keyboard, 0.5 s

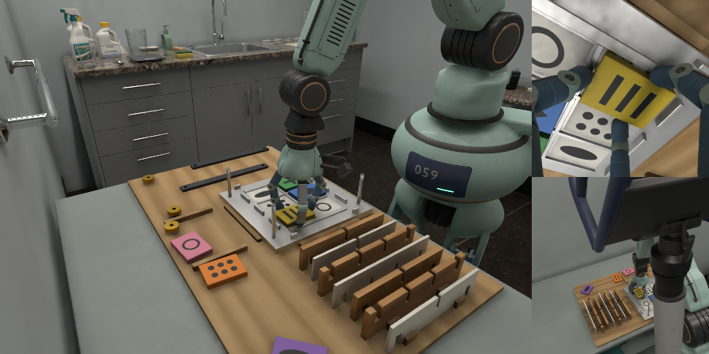R 65 403 620, -1 100 -1, -84 -1 -54, 58, tips 0 -36 146, 32 19 147, -34 19 147. Base. Camera 446, 0 46 89, 100 1 0

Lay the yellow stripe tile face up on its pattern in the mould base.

> z20 thumb 0 -10 0 index 13 6 0 middle -7 5 0
